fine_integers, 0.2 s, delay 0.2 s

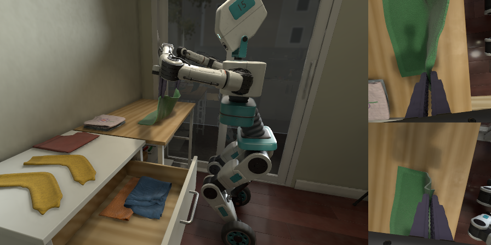R 490 -230 940, 13 0 -99, -99 -2 -13, 4. L 484 96 940, 14 0 -99, -99 -2 -14, 6. Base. Camera 81 1098 1163, 23 -91 -34, -97 -26 3
48991,-23032,94050,-21792,21270,-1404,441,48399,9572,94032,-21721,21268,-1501,622,0,0,0

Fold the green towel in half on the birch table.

47578,-23530,92209,-21778,21297,-1376,145,46869,10585,92156,-21735,21265,-1487,749,4,0,0
